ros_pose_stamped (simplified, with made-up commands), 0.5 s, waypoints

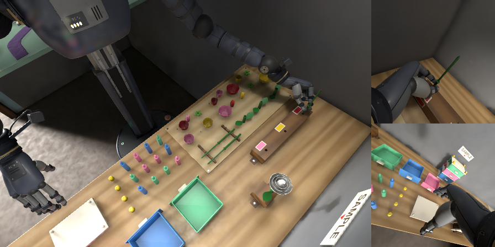R 430 -310 214, 0 0 -100, 100 0 0, 96, tips 15 -12 123, 21 106 124, 4 106 125, -13 107 122, -28 104 102. L 611 551 77, 81 -32 -48, -36 -93 2, 0, tips 15 -36 125, 16 -56 126, 6 -44 67, -10 -41 60, -22 -40 54. Base. Camera 772 -32 742, -48 21 -85, 54 84 -10
right_pose: {position: {x: 0.4302, y: -0.3100, z: 0.2137}, orientation: {x: -0.707, y: -0.707, z: 0.000, w: 0.000}}
right_gripper: {position: 0.0960}
right_thumb: {thumb_x: 0.0150, thumb_y: -0.0120, thumb_z: 0.1231}
right_index: {index_x: 0.0211, index_y: 0.1056, index_z: 0.1242}
right_middle: {middle_x: 0.0040, middle_y: 0.1063, middle_z: 0.1253}
right_ring: {ring_x: -0.0125, ring_y: 0.1067, ring_z: 0.1216}
right_little: {little_x: -0.0281, little_y: 0.1044, little_z: 0.1022}
left_pose: {position: {x: 0.6111, y: 0.5506, z: 0.0768}, orientation: {x: 0.848, y: -0.153, z: 0.498, w: 0.100}}
left_gripper: {position: 0.0000}
left_thumb: {thumb_x: 0.0148, thumb_y: -0.0357, thumb_z: 0.1246}
left_index: {index_x: 0.0162, index_y: -0.0558, index_z: 0.1264}
left_middle: {middle_x: 0.0064, middle_y: -0.0437, middle_z: 0.0667}
left_ring: {ring_x: -0.0100, ring_y: -0.0407, ring_z: 0.0597}
left_little: {little_x: -0.0215, little_y: -0.0403, little_z: 0.0539}
base: {forward: 0.0000, left: 0.0000, turn_left: 0.000}

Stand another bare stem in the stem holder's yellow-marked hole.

right_pose: {position: {x: 0.4303, y: -0.3099, z: 0.2137}, orientation: {x: -0.707, y: -0.707, z: 0.000, w: 0.000}}
left_pose: {position: {x: 0.6111, y: 0.5505, z: 0.0765}, orientation: {x: 0.848, y: -0.153, z: 0.498, w: 0.100}}
left_gripper: {position: 0.0116}
left_thumb: {thumb_x: 0.0147, thumb_y: -0.0279, thumb_z: 0.1245}
left_index: {index_x: 0.0149, index_y: -0.0659, index_z: 0.1256}
left_middle: {middle_x: 0.0064, middle_y: -0.0437, middle_z: 0.0719}
left_ring: {ring_x: -0.0100, ring_y: -0.0407, ring_z: 0.0639}
left_little: {little_x: -0.0215, little_y: -0.0403, little_z: 0.0554}
